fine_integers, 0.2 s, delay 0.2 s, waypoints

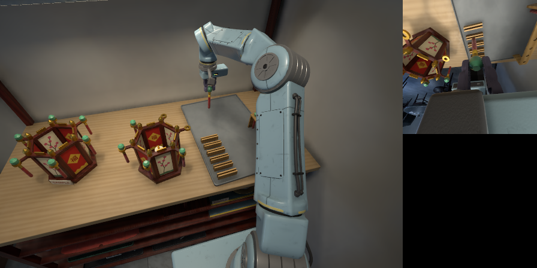R 673 -33 310, 0 0 -100, 8 -100 0, 21. Base. Camera 18 164 748, 67 -18 -72, -25 -97 0
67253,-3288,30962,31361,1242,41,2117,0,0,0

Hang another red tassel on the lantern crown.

68379,7036,31313,31363,1118,-36,38,3,61,0
